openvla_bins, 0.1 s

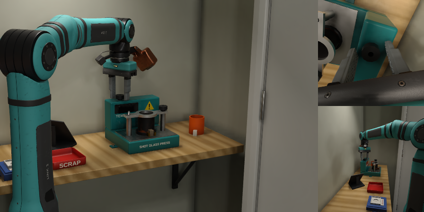R -135 -36 1828, -2 97 25, -85 -14 51, 48. Camera 573, 2 -97 -25

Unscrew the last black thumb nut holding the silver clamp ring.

128 126 128 128 131 130 110
